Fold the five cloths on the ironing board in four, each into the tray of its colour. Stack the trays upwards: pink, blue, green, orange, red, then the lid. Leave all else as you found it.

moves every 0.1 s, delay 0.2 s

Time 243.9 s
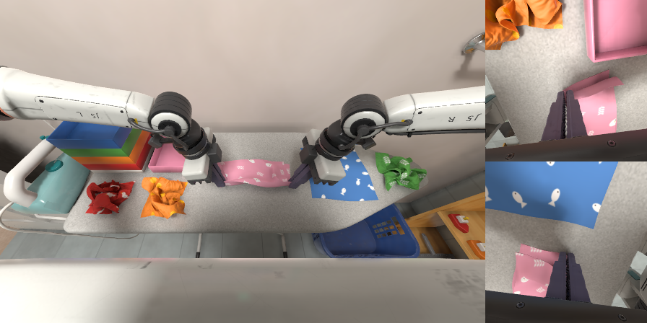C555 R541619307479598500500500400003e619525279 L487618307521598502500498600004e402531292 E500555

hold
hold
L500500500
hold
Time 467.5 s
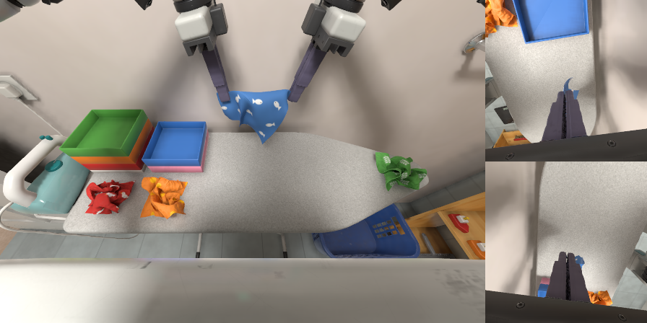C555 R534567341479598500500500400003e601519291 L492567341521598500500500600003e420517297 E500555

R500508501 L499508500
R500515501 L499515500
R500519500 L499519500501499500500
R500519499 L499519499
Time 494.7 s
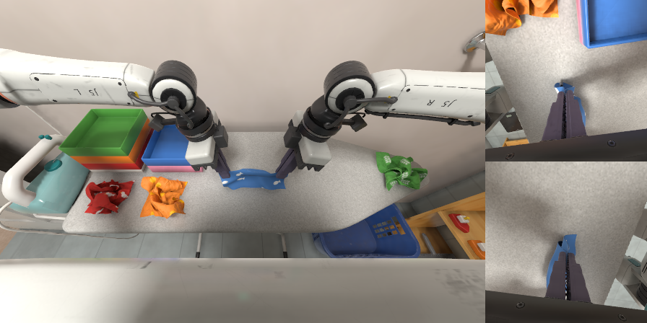C555 R530609311480598500500500400003e614536286 L491609311521598500499500600003e405531293 E500555

R501514521 L499514521
R501513521 L499513521
R500511521e491502507 L499511520
R500509520 L499509520
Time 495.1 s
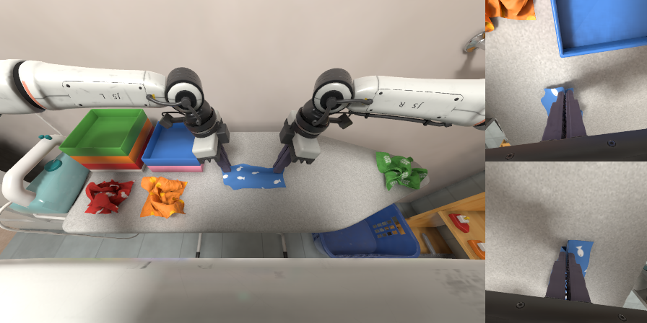C555 R530616321480598500500500400003e611540288 L491615321521598500499500600003e407535295 E500555

R501507519 L499507520
R501506519 L500505520
R501505519 L500504519
R500503518 L499503517
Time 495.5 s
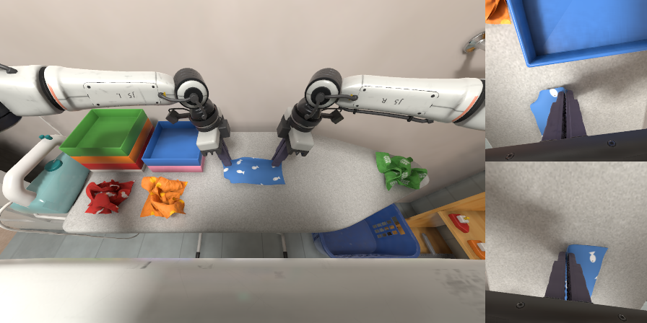C555 R530618329480598500500500400005e607541291 L491618329521598500500500600003e410538297 E500555

R500501511 L499501511
hold
hold
hold
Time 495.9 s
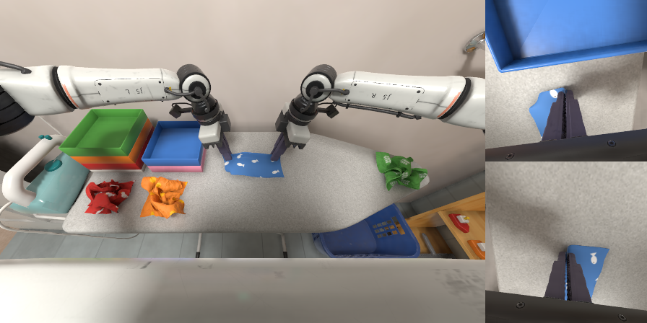C555 R530619333480598500500500400004e605541292 L491618333521598500499500600003e412539298 E500555

R503501507 L502501506
R506501513 L505501512
R508501516 L507501516500500501500
R508501517 L508500518
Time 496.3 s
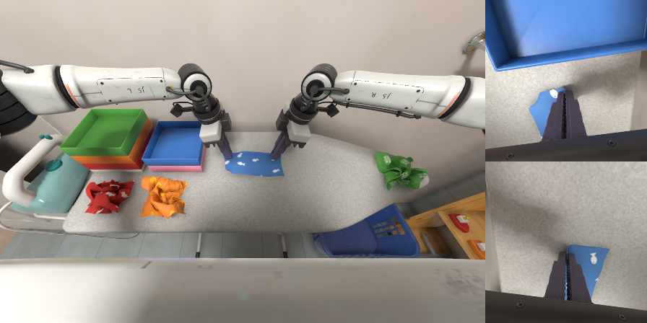C555 R531619335480598500500500400004e605542292 L492619335521598500499500600003e414539298 E500555

R508500518500499500500 L508500518
R507500518 L508501517
R507500517501500500500 L508501516
R506500514 L507500514
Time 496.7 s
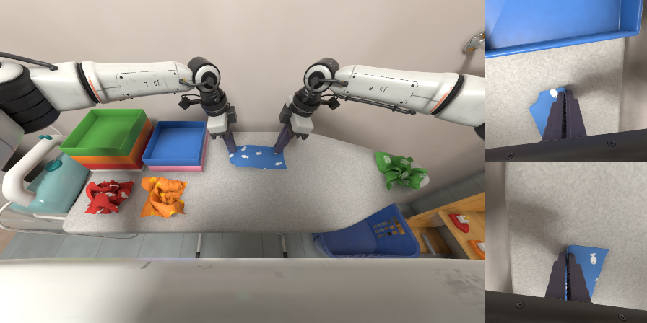C555 R534619343480598499501499400004e603542294 L496619343520598500499500600003e421540301 E500555

R504500508 L504500508
R501500503
hold
hold
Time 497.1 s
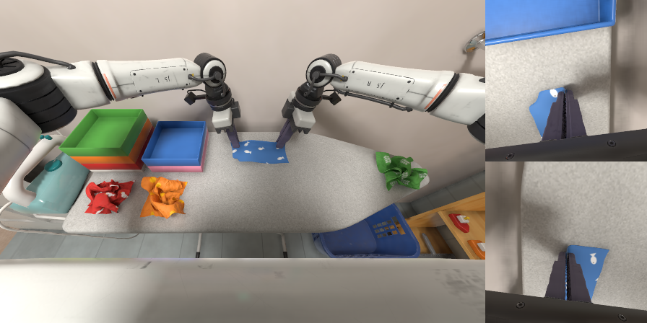C555 R536619347480598500501500400004e602543294 L497619346520598500499500600003e424541302 E500555

hold
R500501500500500500532 L500500501500500500533
hold
hold
L500501500
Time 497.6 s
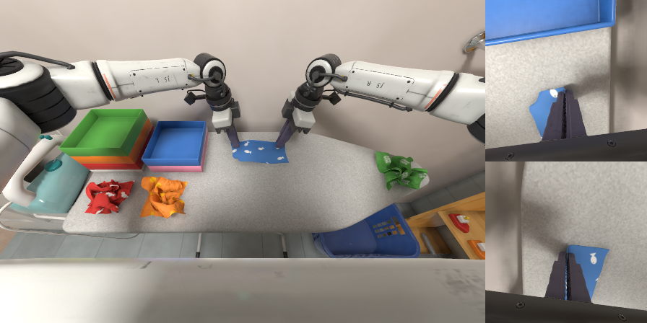C555 R536619347480598500501500400004e602543294 L497618347521598500499500600005e424541302 E500555

hold
hold
hold
hold
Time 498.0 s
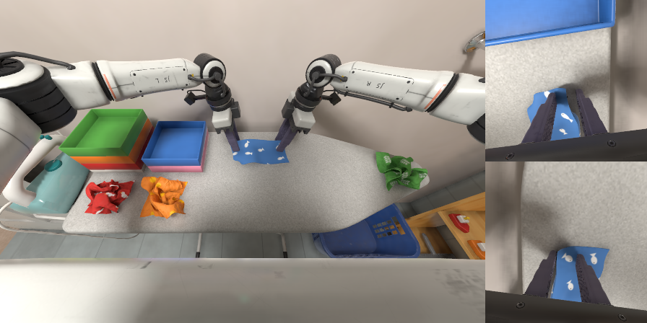C555 R536619347480598500501500400036e602543294 L497619347520598500499500600036e424541302 E500555

hold
R500488502 L500488501
R501476503 L499476502
R502474502500499500500 L498475502500501500500
R502480501500497500500 L498480502500503501500
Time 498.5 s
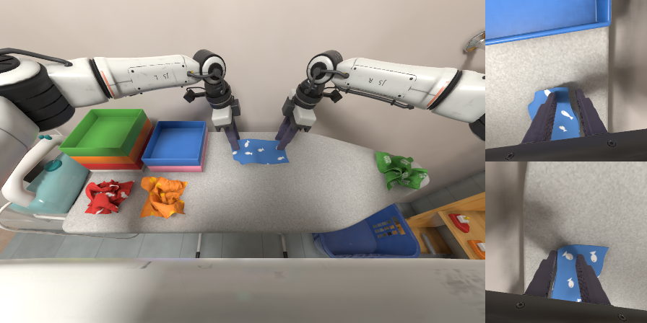C555 R536612347480598500501500400036e602540294 L497612347520598500500500600036e424538302 E500555

R502486500500492499500 L498486500500508502500
R504490499501487498500 L497489498501514502500
R505491498501484497500 L495491498501516502500
R506492497501483497500 L495492497501517502500
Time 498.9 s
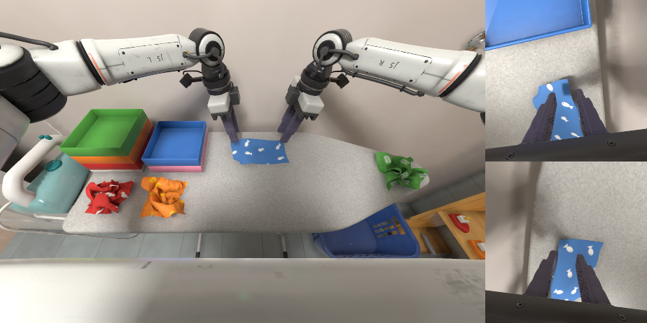C555 R537607347481598499512501401036e602538294 L496607347518598499512499599036e425535302 E500555

R506493496501482498500 L495494496501517503500
R507494496501482498500 L494494496501518503500
R507495496501482497500e499493500 L494495496501518503500
R506496495501482497500 L495496495500518503500
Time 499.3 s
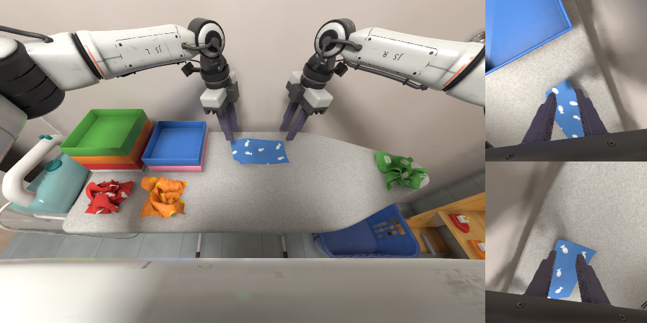C555 R540603346485599496538502408036e602536294 L494603345514599496537499593036e425533302 E500555

R504497495500482497500 L495498495500519503500e504493500
R504499496501482497503 L496498496501519502500e502495500
R502500496502482498500 L497499496502518501500
R501500496502481499506 L498500496503518499500
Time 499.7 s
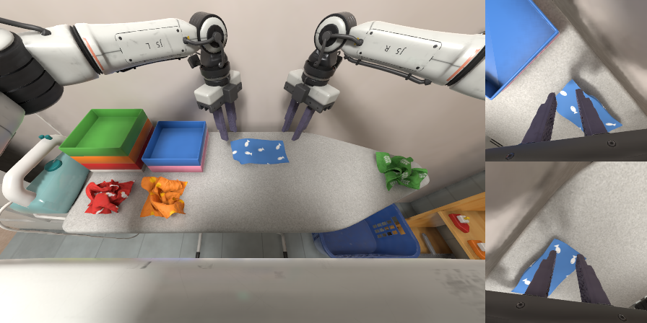C555 R542602344492599494565501424036e601534295 L491602343508599494565499576036e426531302 E500555

R500499497502481500500 L499500497503518498500
R500500497502482500503 L499500497503518498503
R500501497502482500500 L499500497503518499500
R501500497503482500503 L499500497503518499500
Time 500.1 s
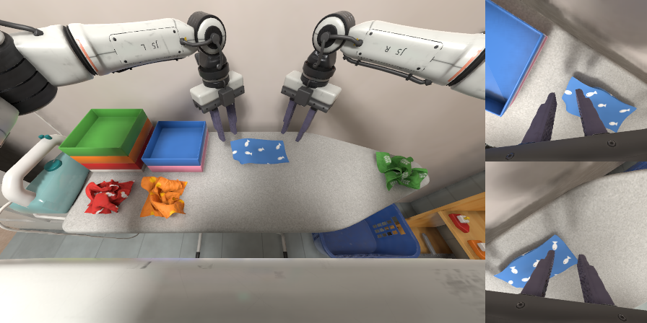C555 R542602342494600495584503445045e602534294 L491602342509600496583494556036e424532301 E500555

R501500497503483500500 L499501497503517498500
R500500497502484500503 L499501497503517498500
R499500497502484500500 L499500497503516498500
R500500497502484500500 L500500497503515499500
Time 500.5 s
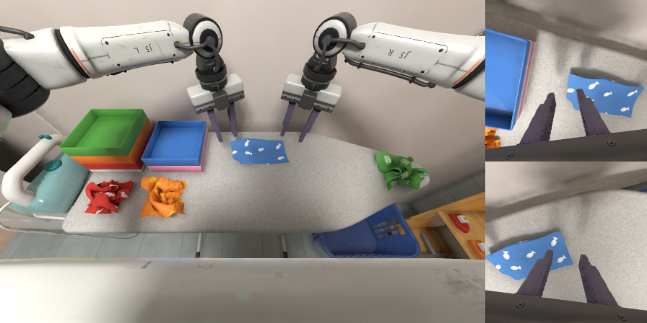C555 R542602341494600497595505469051e603534293 L490602341511599499594490531039e421533300 E500555

R500500497502485500500 L500500497503515499500
R500500497502486500504 L500500497502515499500
R500500498502487500500 L500500497502513499500
R500500498502488500500 L500500498502511499500
